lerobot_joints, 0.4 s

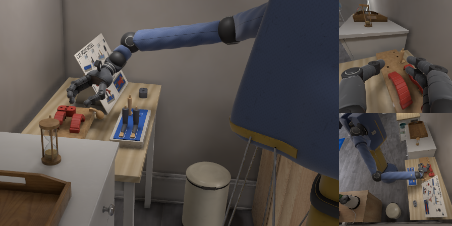R joints 62 33 -76 72 -46 37 123, 866 10 162, -9 92 -39, 99 10 2, 55, tips 0 -39 177, 15 38 179, -15 38 179. Torso joints 841. Base. Camera -240 1052 801, 50 -76 -41, -82 -57 6
{"j1.pos": 61.9, "j2.pos": 33.2, "j3.pos": -76.2, "j4.pos": 72.4, "j5.pos": -46.0, "j6.pos": 37.5, "j7.pos": 123.4, "grip.pos": 36, "thumb_x.pos": 0.0, "thumb_y.pos": -39.1, "thumb_z.pos": 177.0, "index_x.pos": 15.2, "index_y.pos": 38.0, "index_z.pos": 178.6, "middle_x.pos": -15.2, "middle_y.pos": 38.4, "middle_z.pos": 178.6, "t1.pos": 840.5, "forward.pos": 0.0, "left.pos": 0.0, "turn_left.pos": 0.0}

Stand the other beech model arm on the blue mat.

{"j1.pos": 62.5, "j2.pos": 26.8, "j3.pos": -75.8, "j4.pos": 70.3, "j5.pos": -43.5, "j6.pos": 32.6, "j7.pos": 127.7, "grip.pos": 36, "thumb_x.pos": 0.0, "thumb_y.pos": -39.2, "thumb_z.pos": 176.9, "index_x.pos": 15.2, "index_y.pos": 38.1, "index_z.pos": 178.6, "middle_x.pos": -15.2, "middle_y.pos": 38.4, "middle_z.pos": 178.5, "t1.pos": 841.1, "forward.pos": 0.0, "left.pos": 0.0, "turn_left.pos": 0.0}
